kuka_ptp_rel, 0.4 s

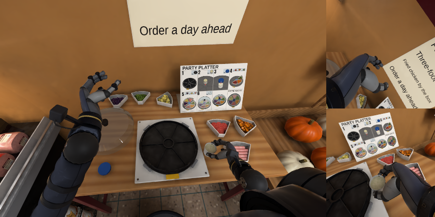R joints -43 3 22 133 19 -37 56, 340 -327 948, 58 41 -71, 58 -82 0, 46, tips 15 14 124, 23 76 125, 7 74 125, -10 40 61, -21 40 55. L joints 20 17 -36 132 -24 -52 135, 531 35 1282, 62 -77 15, -78 -62 0, 52, tips 15 -13 124, 24 -80 125, 6 -80 125, -10 -40 66, -22 -39 60. Torso joints 834. Base. Head -17 47. Camera 125 -23 1545, 65 -20 -73, -29 -96 0

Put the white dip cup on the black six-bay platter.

R: PTP_REL {A1 11.60, A2 10.40, A3 -16.69, A4 -2.31, A5 -8.95, A6 -6.54, A7 8.34}
R: GRIP(30.8)
R: SET_ring({ring_x 0.1, ring_y -0.1, ring_z -3.2})
R: SET_little({little_x -0.7, little_y 0.6, little_z -2.8})
L: PTP_REL {A1 -0.17, A2 0.25, A3 0.19, A4 0.22, A5 0.12, A6 0.10, A7 0.10}
L: GRIP(52.1)
